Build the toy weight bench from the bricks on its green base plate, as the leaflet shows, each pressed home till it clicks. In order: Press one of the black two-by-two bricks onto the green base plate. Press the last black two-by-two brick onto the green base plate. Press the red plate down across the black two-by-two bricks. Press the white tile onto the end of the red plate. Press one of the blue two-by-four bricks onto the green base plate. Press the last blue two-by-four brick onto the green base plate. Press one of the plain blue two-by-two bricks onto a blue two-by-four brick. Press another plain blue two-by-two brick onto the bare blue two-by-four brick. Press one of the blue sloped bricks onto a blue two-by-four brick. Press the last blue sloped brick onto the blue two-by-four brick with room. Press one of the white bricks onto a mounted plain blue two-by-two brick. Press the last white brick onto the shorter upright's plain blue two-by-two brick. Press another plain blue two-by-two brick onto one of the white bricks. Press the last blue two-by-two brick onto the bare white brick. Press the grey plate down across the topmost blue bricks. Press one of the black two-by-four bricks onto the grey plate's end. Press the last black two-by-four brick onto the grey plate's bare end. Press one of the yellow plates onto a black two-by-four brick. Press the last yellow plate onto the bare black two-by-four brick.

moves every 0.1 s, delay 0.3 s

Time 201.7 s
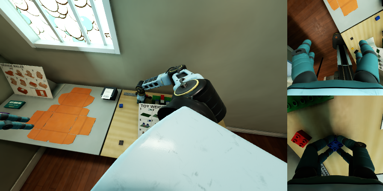C554 R496691367500600500463500407004t520491630i519512630m481510631r481488630e545584338 L397575263500600500562500578112t519566631i519434631m481434631r481566631e394531187 E448554

R502481499
R507472498500503500500
R516468496500506500500
R530466493499512501500
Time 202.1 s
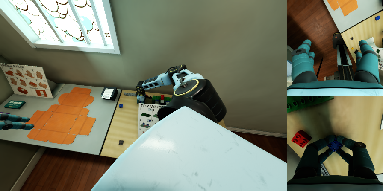C554 R496690367500600500463500407003t520492630i519511630m481509630r481488630e546584338 L397575263500600500562500578112t519566631i519434631m481434631r481566631e394531187 E448554

R542466491499516501500
R551468489499520501500
R554472488499521500500
R555479488499522500500
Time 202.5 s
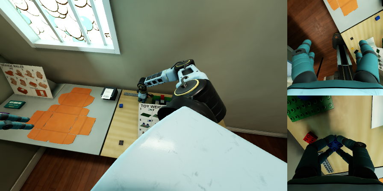C554 R501680366500600501457501410003t520492630i519511630m481509630r481488630e554576340 L397575263500600500562500578112t519566631i519434631m481434631r481566631e394531187 E448554

R552487489498521500500i501470481m501471481r501530481
R544495491499517500500
R532501493499513500500
R519506495
